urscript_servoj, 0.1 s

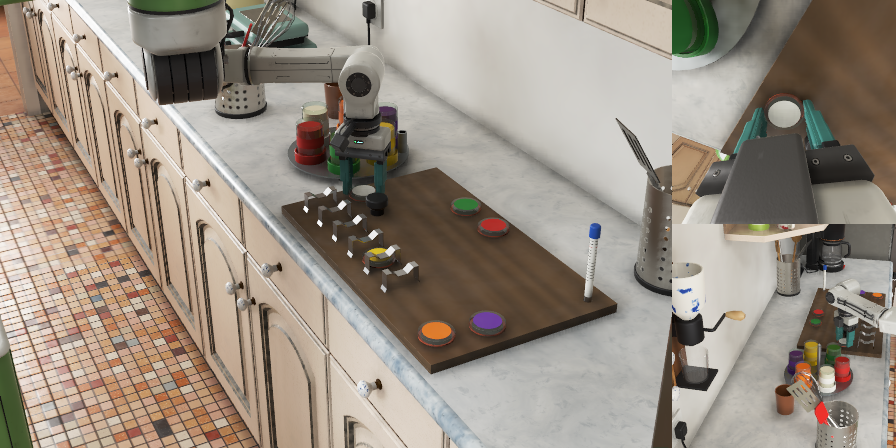R joints -78 70 96 113 -69 -93 -81, 689 118 935, 0 0 -100, 72 -69 0, 54. Torso joints 489. Base. Camera -71 -1427 1824, 36 79 -49, 90 -43 -3
servoj([-1.3666, 1.2190, 1.6762, 1.9726, -1.2040, -1.6160, -1.4197])
rq_move(108)
set_torso([0.489])
set_base([0.000, 0.000, 0.0000])

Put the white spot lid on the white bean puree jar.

servoj([-1.3663, 1.2180, 1.6763, 1.9713, -1.2031, -1.6160, -1.4187])
rq_move(135)
set_base([0.000, 0.000, -0.0001])
